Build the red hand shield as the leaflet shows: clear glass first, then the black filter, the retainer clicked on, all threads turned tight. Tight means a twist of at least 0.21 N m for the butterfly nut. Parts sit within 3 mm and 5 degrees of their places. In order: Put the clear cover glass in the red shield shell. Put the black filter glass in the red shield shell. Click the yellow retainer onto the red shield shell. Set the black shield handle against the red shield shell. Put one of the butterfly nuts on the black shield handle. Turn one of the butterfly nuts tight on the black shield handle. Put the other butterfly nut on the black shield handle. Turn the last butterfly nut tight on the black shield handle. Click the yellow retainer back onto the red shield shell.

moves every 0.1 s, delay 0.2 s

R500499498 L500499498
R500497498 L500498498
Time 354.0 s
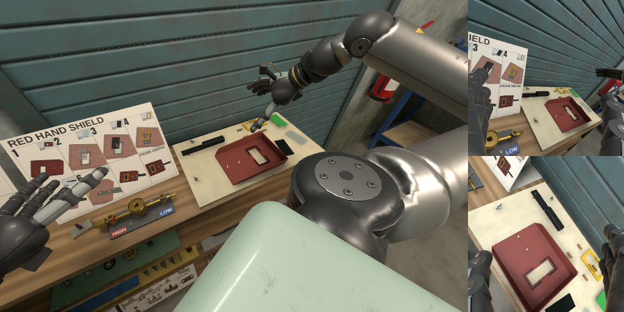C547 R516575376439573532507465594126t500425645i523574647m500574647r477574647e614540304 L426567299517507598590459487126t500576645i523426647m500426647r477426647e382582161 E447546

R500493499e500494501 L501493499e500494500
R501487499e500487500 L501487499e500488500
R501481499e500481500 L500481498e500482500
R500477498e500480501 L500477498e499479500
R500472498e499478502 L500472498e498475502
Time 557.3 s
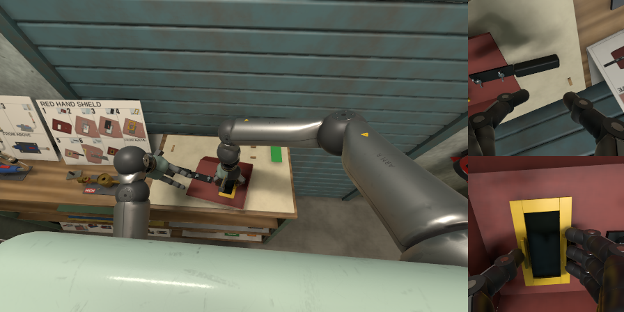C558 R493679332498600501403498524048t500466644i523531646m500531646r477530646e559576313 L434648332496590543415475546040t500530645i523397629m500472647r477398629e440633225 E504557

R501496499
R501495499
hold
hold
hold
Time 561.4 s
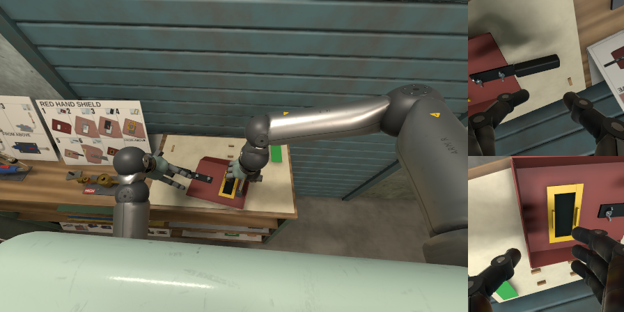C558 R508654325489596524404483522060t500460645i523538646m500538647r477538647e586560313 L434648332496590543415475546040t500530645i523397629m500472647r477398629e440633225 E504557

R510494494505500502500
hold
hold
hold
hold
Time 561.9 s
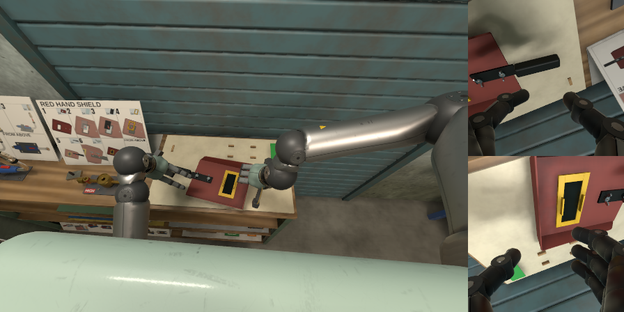C558 R516649322482591538405473519060t500460645i523538646m500538647r477538647e599559307 L434648332496590543415474546040t500530645i523397629m500472647r477398629e440633225 E504557

hold
R501499499501500500500
hold
hold
hold
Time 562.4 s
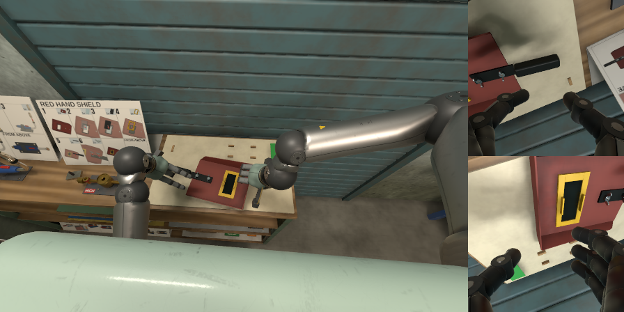C558 R517650322482590539405473518060t500460645i523538646m500538647r477538647e599560307 L434648332496590543415474546040t500530645i523397629m500472647r477398629e440633225 E504557

hold
hold
hold
hold
hold
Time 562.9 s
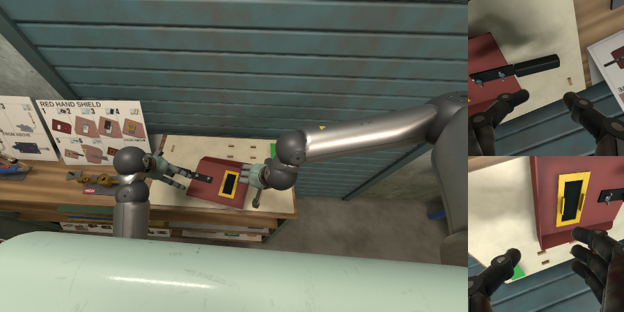C558 R517650322482590539405473518060t500460645i523538646m500538647r477538647e599560307 L434648332496590543415474546040t500530645i523397629m500472647r477398629e440633225 E504557

hold
hold
hold
hold
hold
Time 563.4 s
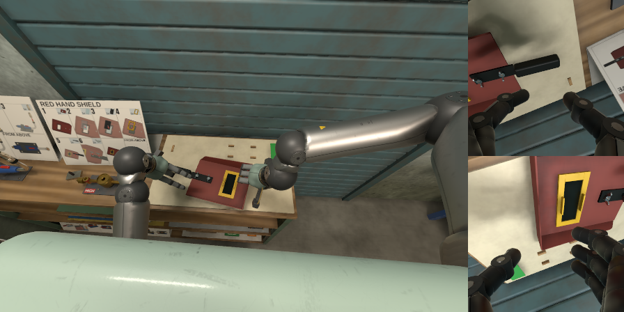C558 R517650322482590539405473518060t500460645i523538646m500538647r477538647e599560307 L434648332496590543415474546040t500530645i523397629m500472647r477398629e440633225 E504557

done
